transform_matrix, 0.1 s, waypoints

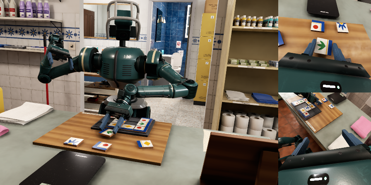R 302 -255 251, 57 54 -62, 80 -52 29, 110. L 592 130 46, 78 -19 -59, -23 -97 1, 54. Base. Camera 1425 441 413, -95 -22 -23, -23 97 5
right matrix: 0.164 0.804 0.572 0.302 0.667 -0.517 0.536 -0.255 0.727 0.294 -0.621 0.251; gripper: 0.110
left matrix: 0.578 -0.229 0.783 0.592 -0.130 -0.973 -0.189 0.130 0.805 0.007 -0.593 0.046; gripper: 0.054
base: 0.000 0.000 0.000

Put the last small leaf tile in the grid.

left matrix: 0.621 -0.095 0.778 0.508 -0.097 -0.994 -0.044 0.094 0.778 -0.048 -0.626 0.071; gripper: 0.047
